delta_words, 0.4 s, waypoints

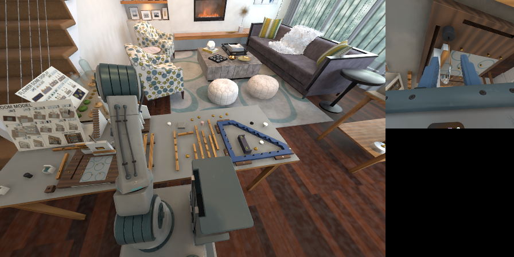R -445 634 438, -41 88 -24, 51 0 -86, 34. Base. Head -97 49. Camera 739, 0 75 66, 100 0 0

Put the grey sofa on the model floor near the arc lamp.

R right 54 up 74 away 4 tipnear 2 cw 7 tipright 3 open 35 B500500500 E500500
